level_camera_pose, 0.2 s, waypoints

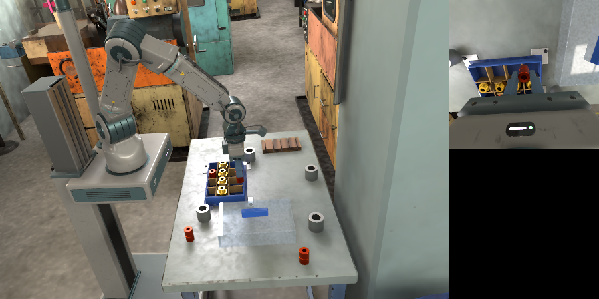R -29 696 999, 0 100 0, -2 0 -100, 24. Base. Camera 796, -6 52 85, 99 11 0
R493674500500600500498500400024 B500500500

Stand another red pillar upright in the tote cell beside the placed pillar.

R480672504500600500498500400018
